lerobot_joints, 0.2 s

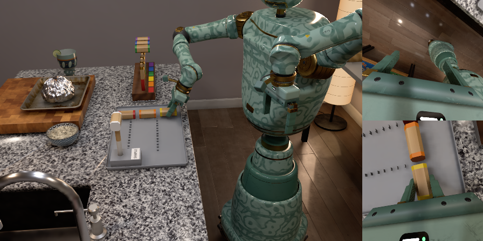R joints 79 40 -101 120 71 -102 136, 456 -174 27, 48 -14 -87, -28 -96 1, 34. L joints 18 135 -13 127 153 -82 41, 297 402 273, 0 0 -100, 0 -100 0, 110. Torso joints 384. Base. Camera 870 1189 837, -28 -81 -52, -94 34 -2
{"right_j1.pos": 79.4, "right_j2.pos": 39.9, "right_j3.pos": -100.8, "right_j4.pos": 120.0, "right_j5.pos": 71.4, "right_j6.pos": -102.5, "right_j7.pos": 135.6, "right_grip.pos": 31, "left_j1.pos": 18.2, "left_j2.pos": 135.3, "left_j3.pos": -13.4, "left_j4.pos": 126.8, "left_j5.pos": 152.9, "left_j6.pos": -81.6, "left_j7.pos": 41.4, "left_grip.pos": 100, "t1.pos": 384.5, "forward.pos": 0.0, "left.pos": 0.0, "turn_left.pos": 0.0}

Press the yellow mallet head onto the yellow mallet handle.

{"right_j1.pos": 83.7, "right_j2.pos": 41.9, "right_j3.pos": -99.1, "right_j4.pos": 123.3, "right_j5.pos": 77.6, "right_j6.pos": -105.4, "right_j7.pos": 135.7, "right_grip.pos": 0, "left_j1.pos": 18.2, "left_j2.pos": 135.3, "left_j3.pos": -13.4, "left_j4.pos": 126.9, "left_j5.pos": 152.8, "left_j6.pos": -81.5, "left_j7.pos": 41.4, "left_grip.pos": 100, "t1.pos": 384.8, "forward.pos": 0.0, "left.pos": -0.1, "turn_left.pos": 0.0}
